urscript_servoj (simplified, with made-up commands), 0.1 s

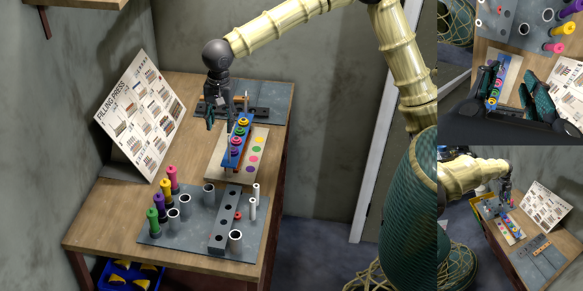R joints 152 18 36 96 -31 -72 -52, 706 -85 247, 0 0 -100, 100 0 0, 49. Torso joints 474. Camera 405 997 1140, 21 -72 -66, -97 -25 -3
servoj([2.6613, 0.3075, 0.6287, 1.6761, -0.5375, -1.2637, -0.9029])
rq_move(142)
set_torso([0.474])

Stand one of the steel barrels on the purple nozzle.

servoj([2.6206, 0.2386, 0.6559, 1.6549, -0.5161, -1.2249, -0.8644])
